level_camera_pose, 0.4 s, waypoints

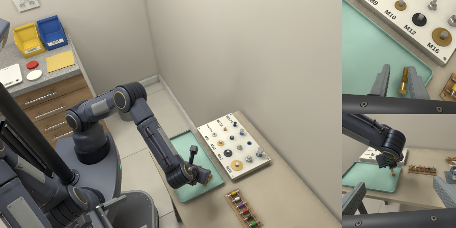R -199 761 292, 76 34 56, 61 -6 -79, 110. L 25 951 528, 38 78 50, 86 -9 -51, 28. Base. Camera 1023, -8 75 66, 99 11 0
R450690323576534556561494421110 L506738382538578550586491449028 B500500500

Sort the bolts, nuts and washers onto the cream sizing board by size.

L506743374541574554580500439028
